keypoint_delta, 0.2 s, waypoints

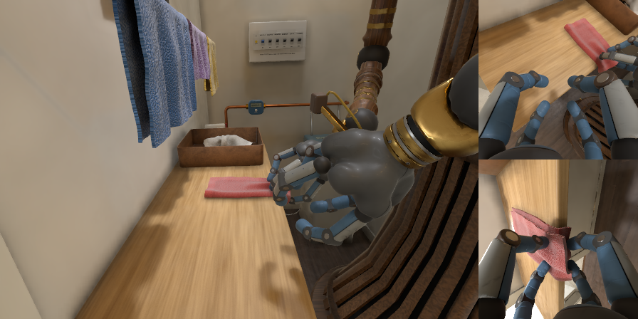R 105 341 632, -75 66 2, 46 53 -71, 50, tips 0 -36 176, 33 0 175, 0 33 175, -34 0 176. L 102 227 365, -49 71 51, 1 -58 81, 55, tips 0 38 179, 38 0 179, 0 -38 179, -38 0 179. Base. Camera 1202, -1 36 93, 100 3 0

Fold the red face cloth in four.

R501497500509510489495494511t500507498i490500497m500492497r511500496 L500500500500502497500497505t500499500i500500500m500500500r500500500 B500500500
